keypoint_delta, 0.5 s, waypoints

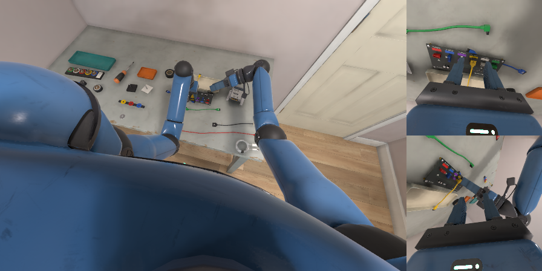R 54 575 512, -86 50 1, -33 -55 -77, 40. L -70 668 535, 5 98 21, -97 0 22, 46. Camera 721, 0 92 39, 100 0 0

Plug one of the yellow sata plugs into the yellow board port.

R499500500501499500501500499 L504520515514504462471504472
